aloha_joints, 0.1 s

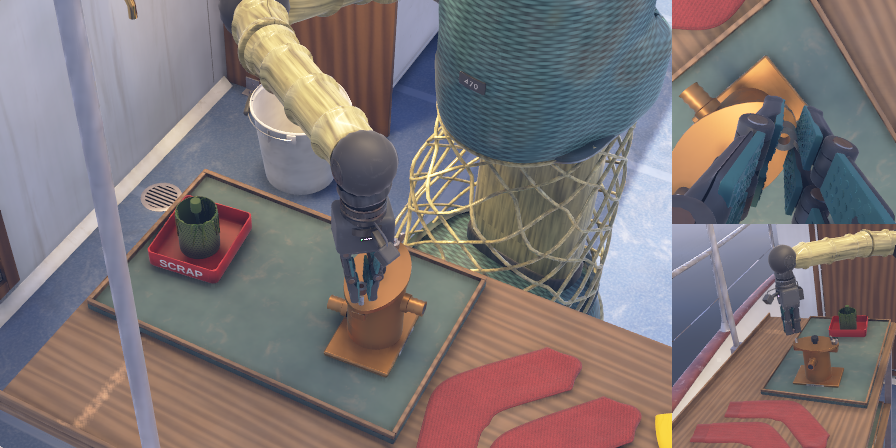R joints 107 2 89 67 106 96 -165, 790 226 1048, -1 1 -100, 78 -63 -1, 13. Torso joints 517. Camera 1635 904 2259, -53 -46 -71, -66 75 1
[1.866, 0.026, 1.561, 1.171, 1.853, 1.677, -2.874, 0.11, 0.517]

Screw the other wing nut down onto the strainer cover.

[1.853, 0.046, 1.554, 1.218, 1.847, 1.658, -2.850, 0.00, 0.517]
